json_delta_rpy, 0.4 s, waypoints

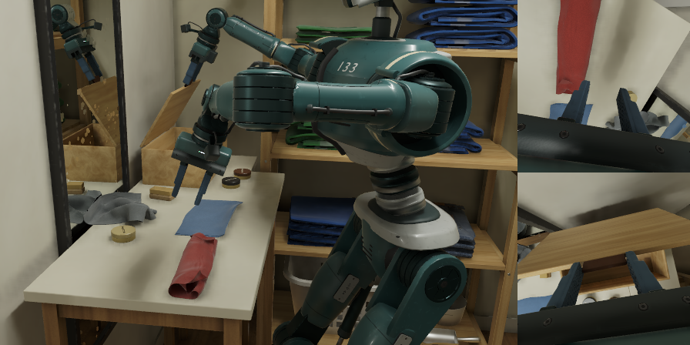R 351 -679 312, 40 -17 -90, -37 -93 1, 60. L 429 -10 161, 32 -12 -94, 91 -23 34, 38. Base. Camera 527 1046 542, -22 -93 -30, -97 22 2

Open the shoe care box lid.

{"right": {"position": {"x": 4.8, "y": -1.1, "z": 3.5}, "rotation": {"roll": -0.1, "pitch": -0.2, "yaw": -0.1}, "grip": 0.52}, "left": {"position": {"x": 0.2, "y": 0.2, "z": -0.1}}, "base": {"forward": 0.0, "left": 0.1, "turn_left": 0.0}}
